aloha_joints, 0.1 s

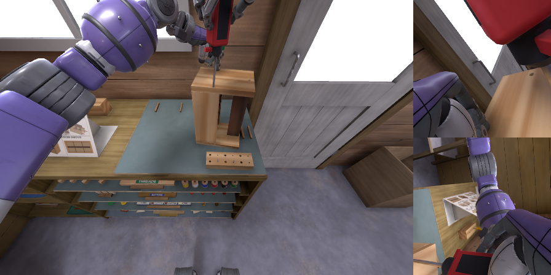R joints 143 42 -89 97 121 -53 -65, 530 -23 446, 65 20 -73, -30 95 0, 36, tips 11 18 124, 21 69 124, 4 70 124, -13 71 121. L joints 109 19 -63 64 91 -59 -21, 653 -28 302, 14 -25 -96, -48 83 -28, 0, tips 21 -44 80, 17 -51 125, 6 -43 75, -10 -41 66. Torso joints 441. Base. Head 1 49. Camera 157 1 502, 66 1 -75, 1 -100 0
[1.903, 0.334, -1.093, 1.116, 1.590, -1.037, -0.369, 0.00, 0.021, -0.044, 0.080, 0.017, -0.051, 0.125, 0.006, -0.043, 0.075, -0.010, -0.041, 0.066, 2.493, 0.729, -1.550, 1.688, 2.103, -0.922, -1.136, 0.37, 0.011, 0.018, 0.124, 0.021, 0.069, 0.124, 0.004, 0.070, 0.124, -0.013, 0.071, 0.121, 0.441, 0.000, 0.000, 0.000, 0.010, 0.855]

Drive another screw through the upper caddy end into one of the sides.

[1.896, 0.324, -1.102, 1.091, 1.587, -1.044, -0.386, 0.00, 0.022, -0.044, 0.080, 0.017, -0.050, 0.124, 0.006, -0.043, 0.075, -0.010, -0.041, 0.066, 2.488, 0.717, -1.573, 1.680, 2.086, -0.929, -1.124, 0.22, 0.019, 0.059, 0.110, 0.020, 0.050, 0.119, 0.004, 0.060, 0.121, -0.012, 0.064, 0.120, 0.440, 0.000, 0.000, 0.000, 0.010, 0.855]
